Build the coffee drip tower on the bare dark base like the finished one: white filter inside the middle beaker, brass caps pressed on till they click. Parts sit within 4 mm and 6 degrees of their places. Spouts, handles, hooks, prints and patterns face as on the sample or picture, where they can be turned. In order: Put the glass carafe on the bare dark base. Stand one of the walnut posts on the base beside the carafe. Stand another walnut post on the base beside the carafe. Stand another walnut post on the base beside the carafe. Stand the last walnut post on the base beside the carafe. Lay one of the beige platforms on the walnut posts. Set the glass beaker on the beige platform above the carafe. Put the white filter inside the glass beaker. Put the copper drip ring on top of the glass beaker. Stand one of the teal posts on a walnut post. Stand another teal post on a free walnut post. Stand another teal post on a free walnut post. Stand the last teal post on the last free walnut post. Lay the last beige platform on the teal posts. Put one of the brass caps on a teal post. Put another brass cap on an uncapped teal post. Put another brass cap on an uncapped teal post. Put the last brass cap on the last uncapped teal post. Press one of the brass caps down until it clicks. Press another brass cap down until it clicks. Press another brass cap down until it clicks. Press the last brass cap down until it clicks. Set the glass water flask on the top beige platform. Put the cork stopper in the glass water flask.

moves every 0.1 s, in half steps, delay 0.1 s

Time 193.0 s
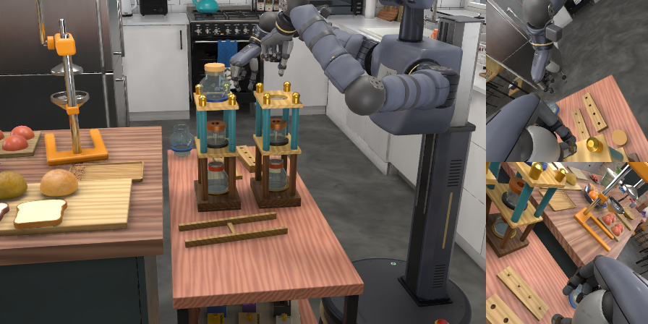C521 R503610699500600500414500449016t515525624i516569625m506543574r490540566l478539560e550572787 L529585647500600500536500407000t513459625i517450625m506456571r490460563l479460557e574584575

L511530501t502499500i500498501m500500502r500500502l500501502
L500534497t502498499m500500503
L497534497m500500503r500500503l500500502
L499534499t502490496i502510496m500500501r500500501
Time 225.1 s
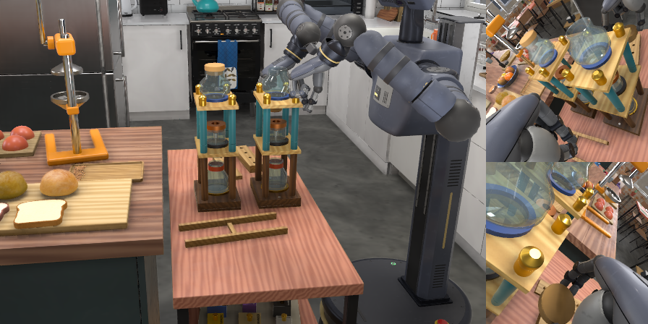C521 R525610665500600499402500480046t515514624i524577626m506573625r490541557l479540551e543554751 L541595589500600500587500450000t513461625i518450625m506457573r490460565l479461559e620592549

R499400477e525456477
R499402469r499502499l500501500
R500408457
R499414448
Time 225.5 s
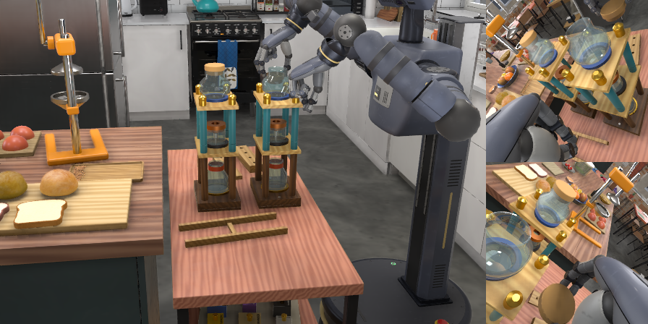C521 R525587660500600500402500480046t515514624i524577626m506573625r490542556l478542551e548545747 L541595589500600500587500450000t513461625i518450625m506457573r490460565l479461559e620592549

R501426435
R503438422
R505454415500500500500
R504472417
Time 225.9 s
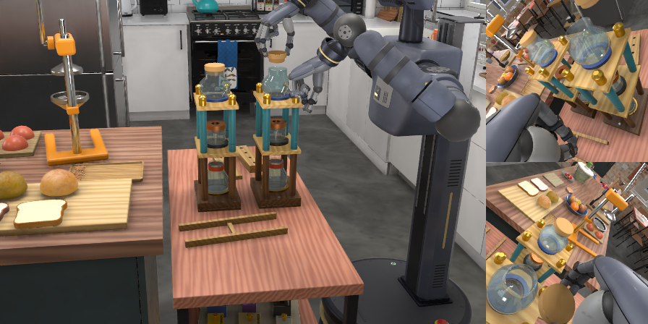C521 R525571646500600500402500480046t515514624i524577626m506573625r490543556l478542551e553539731 L541595589500600500587500450000t513461625i518450625m506457573r490460565l479461559e620592549

R502490436
R501506462
R500518484
R499522499
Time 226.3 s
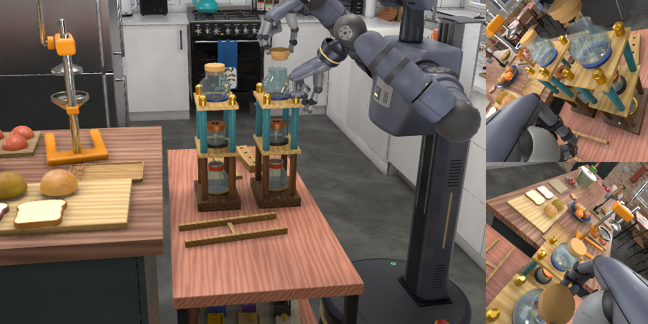C521 R526568632500600500402500480046t515514624i524577626m506573625r490543556l478542551e558539715 L541595589500600500587500450000t513461625i518450625m506457573r490460565l479461559e620592549

R499516501
hold
hold
R501498501
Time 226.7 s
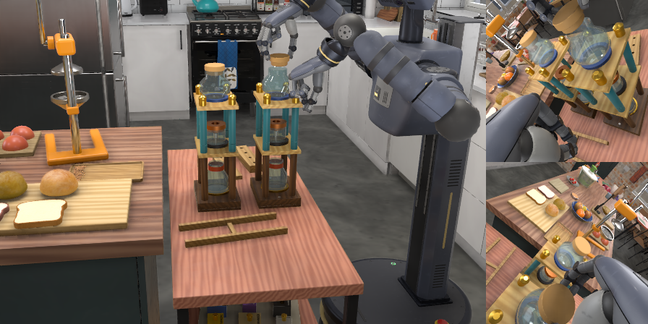C521 R525571631500600500402500480046t515514624i524577626m506573625r490543556l478542551e557540715 L541595589500600500587500450000t513461625i518450625m506457573r490460565l479461559e620592549

hold
hold
hold
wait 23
R497504505496500501500
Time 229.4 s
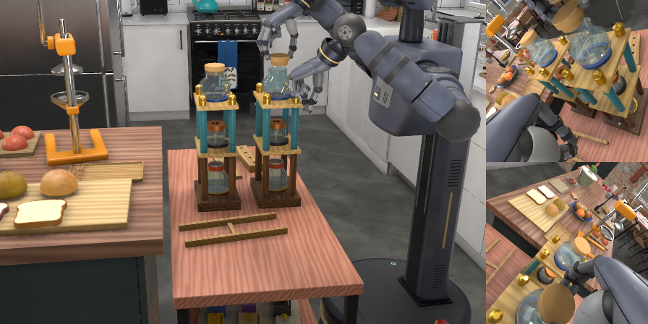C521 R526571631500600500402500480046t515514624i524577626m506573625r490543556l478542551e557540715 L541595589500600500587500450000t513461625i518450625m506457573r490460565l479461559e620592549

R495510512490500501500
R495512512
R497512508494500500500
R500512500
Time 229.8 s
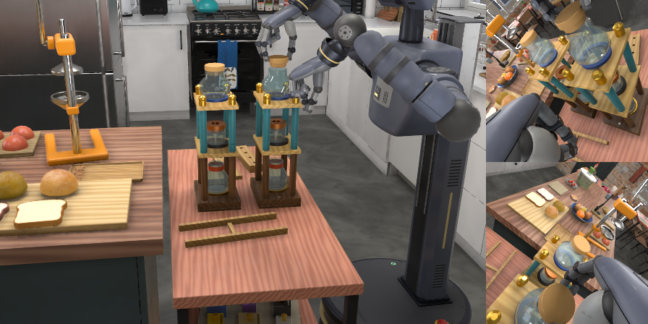C521 R525572633500600496402499480046t515514624i524577626m506573625r490543556l478542551e555541720 L541595589500600500587500450000t513461625i518450625m506457573r490460565l479461559e620592549

R501510499t502518497i498489498m500494498
R500508500
R500506503
hold
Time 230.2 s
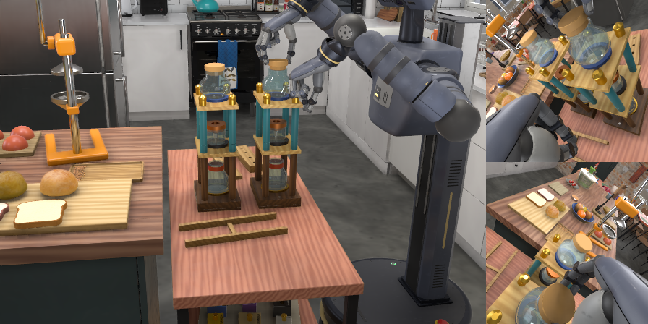C521 R525575633500600494402498480046t515514624i524577626m506573625r490543556l478542551e553542721 L541595589500600500587500450000t513461625i518450625m506457573r490460565l479461559e620592549

hold
hold
hold
hold
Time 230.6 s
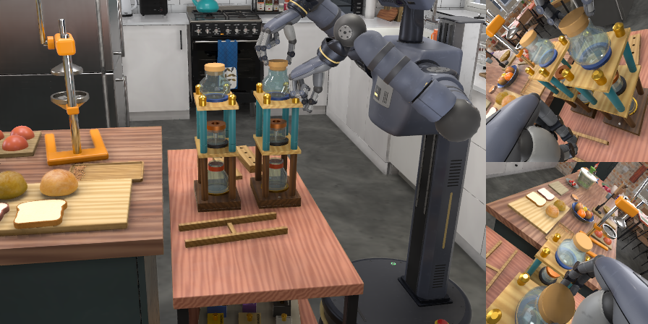C521 R525575633500600494402499480046t516514624i524577625m506573625r490543556l478542551e553542721 L541595589500600500587500450000t513461625i518450625m506457573r490460565l479461559e620592549

hold
R500506500
R499512499t502529494i498483497m500489497r500500501l501499501
R499518499t504543486i498476494m500482494
R499522499t504544485i498475494m500481494
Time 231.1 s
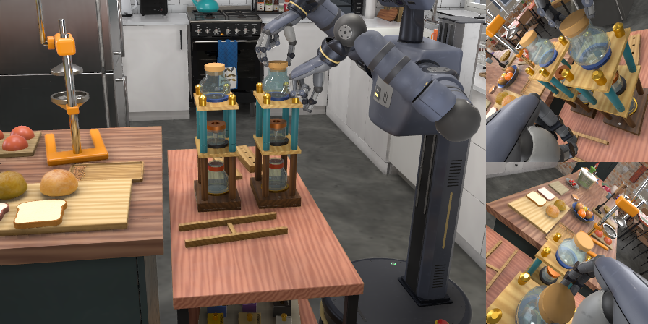C521 R525576633500600494402498480046t516515624i524577625m506573625r490543556l478542551e553542721 L541595589500600500587500450000t513461625i518450625m506457573r490460565l479461559e620592549

R499522499t505546484i497473493m500479493r500500499
R497524497l500501499
R497526497
R497528497t504545484i497475494m499478492
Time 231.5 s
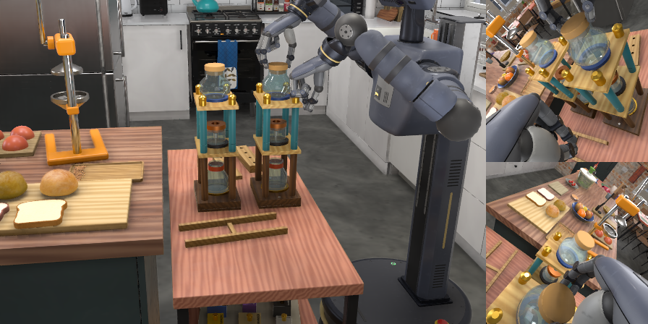C521 R525577633499600493402498480044t516516624i525577625m507572625r490543556l478542551e552543721 L542595589500600500587500450000t513461625i518450625m506457573r490460565l479461559e620592549

L496502498
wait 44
R497520497
R500510497
R500504497
